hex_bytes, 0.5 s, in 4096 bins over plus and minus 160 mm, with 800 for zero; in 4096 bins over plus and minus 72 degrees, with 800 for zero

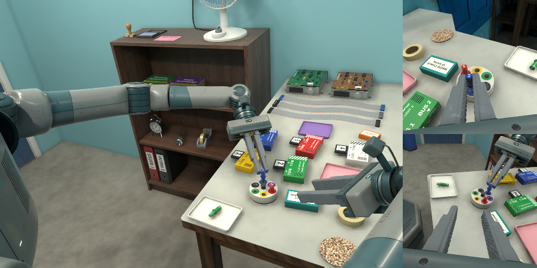R 184 499 557, -53 54 65, 77 0 64, 44. L 106 585 766, 14 52 -84, -99 -1 -17, 11. Camera 652, -6 50 86, 99 12 0

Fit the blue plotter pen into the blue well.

800800800800800800A8F77780484D800800800FFF
